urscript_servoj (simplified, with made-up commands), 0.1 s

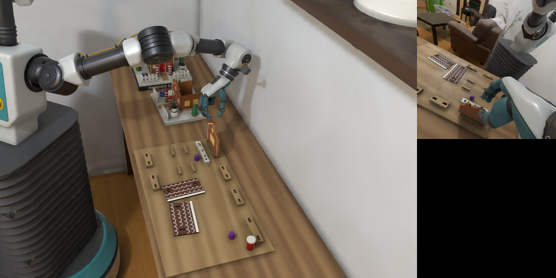R joints -25 121 63 137 -110 -149, 302 -628 168, -20 -16 -97, -64 77 0, 24, tips 15 28 124, 24 66 125, 6 67 125, -10 41 66, -21 39 59. Torso joints 185. Base. Camera -806 -1038 955, 74 29 -60, 38 -92 3
servoj([-0.4313, 2.1101, 1.0964, 2.3925, -1.9116, -2.6073])
rq_move(192)
set_thumb([0.015, 0.028, 0.124])
set_index([0.024, 0.066, 0.125])
set_middle([0.006, 0.067, 0.125])
set_ring([-0.010, 0.041, 0.066])
set_little([-0.021, 0.039, 0.059])
set_torso([0.185])
set_base([0.000, 0.000, 0.0000])

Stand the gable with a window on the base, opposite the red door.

servoj([-0.4469, 2.1091, 1.0968, 2.3968, -1.8977, -2.6109])
rq_move(191)
set_thumb([0.015, 0.027, 0.124])
set_little([-0.021, 0.040, 0.059])
set_base([0.000, 0.000, 0.0002])
